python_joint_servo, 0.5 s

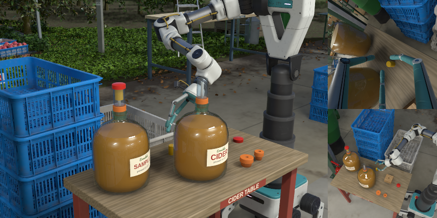R joints 70 38 -94 112 -161 71 85, 612 -71 95, 73 4 -68, -68 -4 -73, 54, tips 0 -33 199, 29 17 199, -29 17 199. Torso joints 351. Camera 1658 1058 691, -63 -71 -32, -75 66 0
arm.servo_j([1.218, 0.666, -1.639, 1.949, -2.814, 1.240, 1.489])
arm.gripper.move(0.054)
arm.move_thumb(0.000, -0.033, 0.199)
arm.move_index(0.029, 0.017, 0.199)
arm.move_middle(-0.029, 0.017, 0.199)
torso.move(0.351)

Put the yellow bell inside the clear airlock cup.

arm.servo_j([1.200, 0.628, -1.655, 1.887, -2.839, 1.211, 1.503])
